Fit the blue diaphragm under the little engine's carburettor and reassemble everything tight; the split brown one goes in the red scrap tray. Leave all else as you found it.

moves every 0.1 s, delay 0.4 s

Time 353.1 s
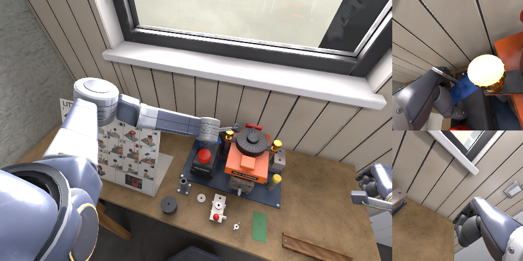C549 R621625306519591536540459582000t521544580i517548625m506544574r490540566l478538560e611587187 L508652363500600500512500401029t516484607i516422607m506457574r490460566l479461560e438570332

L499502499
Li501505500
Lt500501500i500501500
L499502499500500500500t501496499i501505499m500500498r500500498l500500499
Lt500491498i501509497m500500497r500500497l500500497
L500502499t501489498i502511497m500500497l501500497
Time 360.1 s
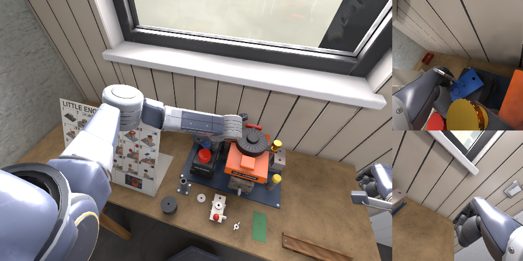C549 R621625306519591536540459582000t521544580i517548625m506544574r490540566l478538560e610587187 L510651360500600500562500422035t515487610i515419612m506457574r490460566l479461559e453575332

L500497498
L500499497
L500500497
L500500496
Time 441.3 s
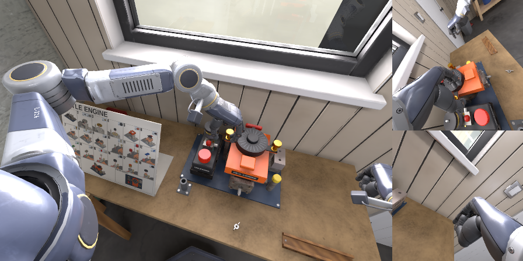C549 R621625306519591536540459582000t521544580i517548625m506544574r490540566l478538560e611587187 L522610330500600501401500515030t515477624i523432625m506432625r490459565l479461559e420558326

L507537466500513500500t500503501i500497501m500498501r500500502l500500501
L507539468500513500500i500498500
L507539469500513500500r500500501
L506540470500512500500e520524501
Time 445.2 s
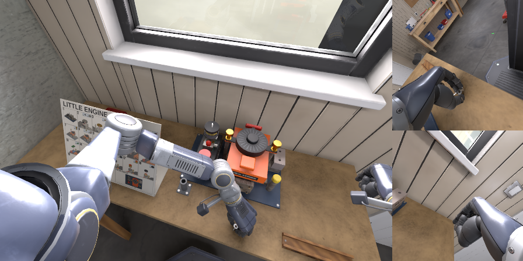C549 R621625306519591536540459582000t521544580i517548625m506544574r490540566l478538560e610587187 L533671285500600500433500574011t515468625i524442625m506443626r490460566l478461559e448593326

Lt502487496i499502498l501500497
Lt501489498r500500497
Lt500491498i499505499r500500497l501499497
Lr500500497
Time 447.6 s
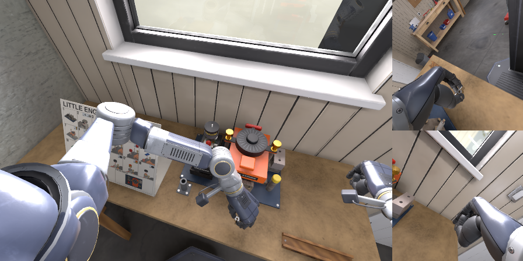C549 R612624308517591537535460585000t521544580i517548625m506544574r490540566l478538560e611588190 L532656289500600500431500572007t516466624i523442625m506444625r490457556l478458551e444585329

R449492514499490501500 L490462537500492500500e481483498
R449493514498490501500 L489467542500491500500e482485497
R449493514499489500500 L488473546500490500500e487488497
R449493514499489500500 L488479548500489500500e489491497
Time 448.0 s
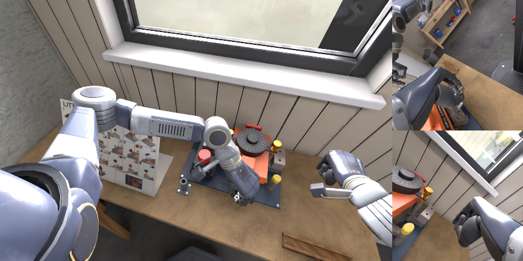C549 R588621316511592537520461590000t521544580i517548625m506544574r490540566l478538560e617592207 L529632302500600500424500565007t516466624i523442625m506444625r490457556l478458551e434571331

R450493514499490500500 L488485550500489500500e490494497
R450493514499490501500 L487489551500489500500t499488496e494496498
R449496514499490501500 L487492552500489500500e497497499
R449499514499490500500 L487493552500489500500e502498501
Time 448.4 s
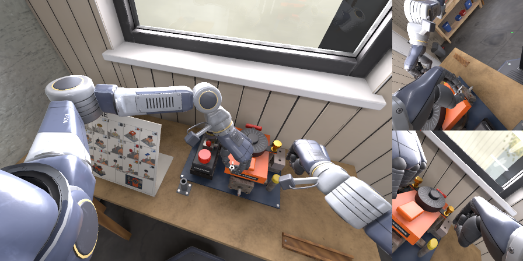C549 R568618322505593537507463593000t521544580i517548625m506544574r490540566l478538560e618593222 L525620318500600500417500555007t516466624i523442625m506444625r490457556l478458551e428567329

R450504513499490500500 L488494550501489500500e504497502
R451510513499490500500 L489494546501489500500e505497502
R452515513500490501500 L491495535501492500500
R454519512500490501500 L494496523500495500500
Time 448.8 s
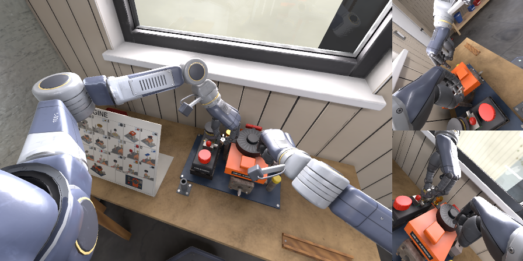C549 R543617329498594535492465593000t521544580i517548625m506544574r490540566l478538560e612594250 L520615344500600500408501538007t515466624i523443625m506444625r490457556l478458551e425564328

R456523511500491501500e475507524 L497498511500497501500
R461524511500492501500
R475527507500495500500 L501500499501500500500
R489528502500498500500
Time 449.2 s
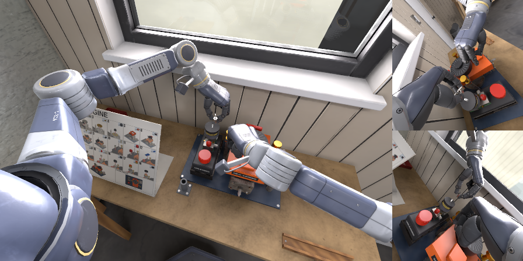C549 R522622335493594532478467592000t521544580i517548625m506544574r490540566l478538560e602597264 L516613362501600500403501525007t515466624i523443625m506444625r490457556l478458551e427564329

R498523499 L500499498
R501515498
R501507499
R501502499e502497501
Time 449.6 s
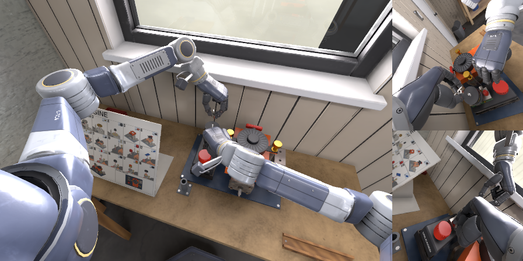C549 R508633340490595531469468589000t521544580i517548625m506544574r490540566l478538560e594601269 L515612364500600500403500524007t515466624i523443625m506444625r490457556l478458551e428563329

Re502496502
hold
hold
hold
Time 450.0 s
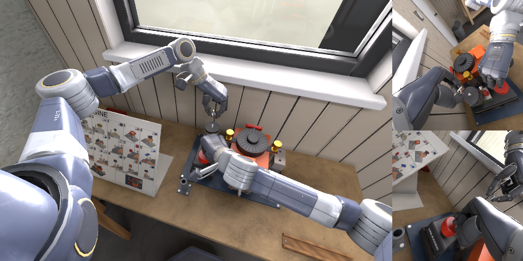C549 R507639340489595531469467589000t521544580i517548625m506544574r490540566l478538560e593603268 L515612364500600500403500524007t515466624i523443625m506444625r490457556l478458551e428563329

R500499499 L501499498
R499499499 L502499498
Lt498488496i500506498m500507496
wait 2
R501501499
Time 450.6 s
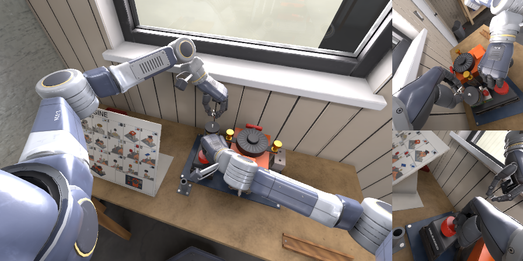C549 R507639340489595531469467589000t521544580i517548625m506544574r490540566l478538560e593602268 L515612364500600500403500524007t515466624i523443625m506444625r490457556l478458551e428563329

R501503499
R501505499500499500500
R501508499 Lt500488496i499504498
R501510499 L500500499
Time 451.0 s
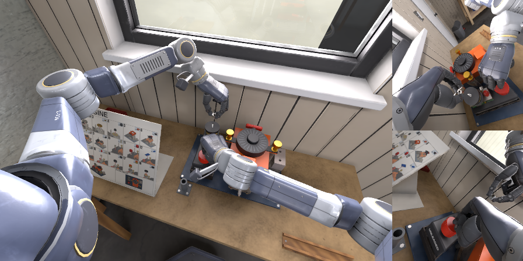C549 R507639340489595531469467589000t521544580i517548625m506544574r490540566l478538560e593602268 L516612364500600500403500524007t514466624i524443625m507444625r490457556l478458551e428563329

R501513499
hold
R501513500
hold
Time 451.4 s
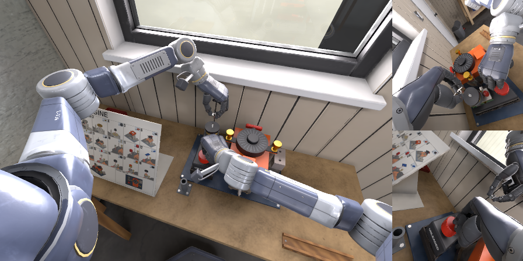C549 R507639340488594532468466589000t521544580i517548625m506544574r490540566l478538560e594603268 L516612364500600500403500524007t514466624i524443625m507444625r490457556l478458551e428564330

Ri500499500 Lt501488497
hold
R501514500 L500502500
R501515500 L500506500
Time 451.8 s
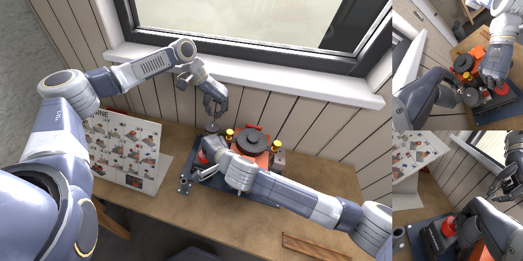C549 R507639341488594532468465588000t521544580i517548625m506544574r490540566l478538560e594603268 L516612364500600500403500524007t514466624i524443625m507444625r490457556l478458551e428564330

Ri500501500 L500508500
L500509500
Ri500502501 L499507501
hold
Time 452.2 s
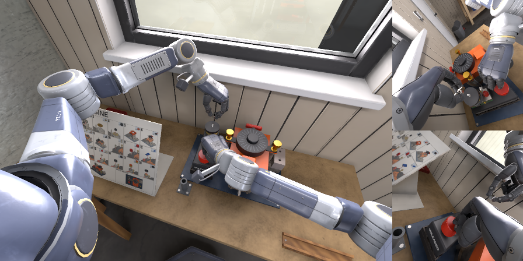C549 R507639341488594533468465588000t521544580i517547624m506544574r490540566l478538560e594604267 L516613364500600500403500524007t515466625i524443625m507444625r490457556l478458551e428565330

R501515499
Ri500501500 L500500500
hold
hold
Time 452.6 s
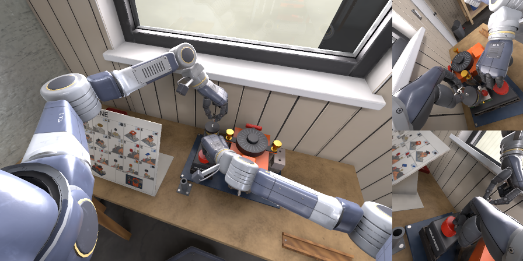C549 R508639341488594533468465588000t521544580i517548624m506544574r490540566l478538560e594604267 L516616365500600500403500524007t515466625i524443625m507444625r490457556l478458551e428566330

hold
Ri500501500
Lt501488496
Ri499501500
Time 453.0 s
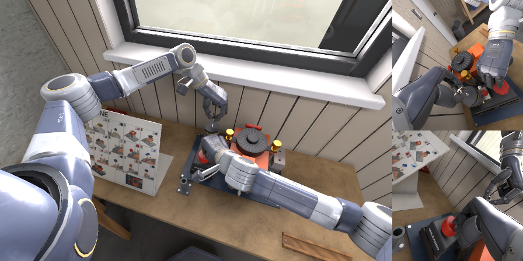C549 R508640341488594533468465588000t521544580i518547624m506544574r490540566l478538560e594604267 L516616364500600500403500524007t515466625i524443625m507444625r490457556l478458551e428566330

hold
L500500502
hold
hold
hold
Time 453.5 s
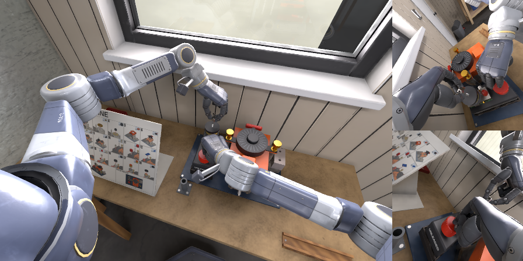C549 R508640341488594533468465588000t521544580i517547624m506544574r490540566l478538560e594604267 L516616364500600500403500524007t516466624i524443625m507444625r490457556l478458551e428566330

Ri499502500 L499502500500499500500
L499504500e499497500
L499506500500498500500e499499500
L499505500500498500500
L499506500500498500500
